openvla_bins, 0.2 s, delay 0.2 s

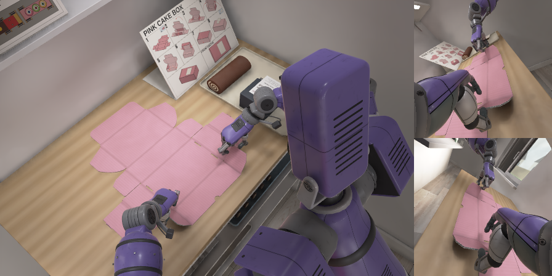R 87 47 1364, -7 63 78, -88 33 -35, 25, tips 14 17 107, 17 71 106, 6 44 68, -10 41 61. L -112 230 1232, 5 52 86, -37 81 -46, 20, tips 15 -22 105, 17 -71 106, 6 -44 69, -10 -40 60. Base. Camera 1178, -2 -60 -80

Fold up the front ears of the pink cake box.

125 132 126 128 128 128 49 128 131 126 128 125 128 128 128 128 128 128 128 132 125 131 128 128 128 35 128 126 128 129 131 128 128 128 127 128 128 128 128 128 128
